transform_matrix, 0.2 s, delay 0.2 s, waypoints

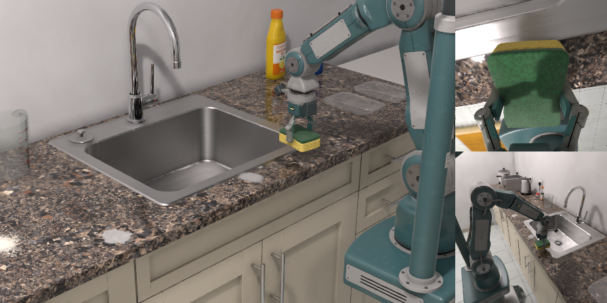R 411 -14 968, 0 0 -100, -18 -98 0, 55. Base. Camera -708 1372 1734, 64 -64 -41, -71 -70 0
matrix: 0.984 -0.176 0.000 0.411 -0.176 -0.984 -0.002 -0.014 0.001 0.002 -1.000 0.968; gripper: 0.055
base: 0.000 0.000 0.000

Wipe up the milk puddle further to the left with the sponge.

matrix: 0.999 -0.046 -0.002 0.394 -0.046 -0.999 0.006 0.054 -0.002 -0.006 -1.000 0.943; gripper: 0.047
